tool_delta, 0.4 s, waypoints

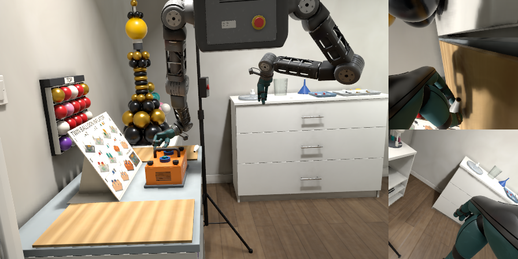R 341 222 1591, 0 100 0, 7 0 100, 96, tips 15 -12 123, 21 106 124, 4 106 125, -13 107 122. L -218 452 1572, -23 49 -84, 96 0 -27, 9, tips 15 -28 124, 16 -61 125, 6 -44 73, -10 -40 65. Base. Camera 476, -1 22 98, 100 6 0

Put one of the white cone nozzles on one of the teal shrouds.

R500500499500500499500 L489504500500501507491t502481495i503517494m500500496r500500496 B500500500
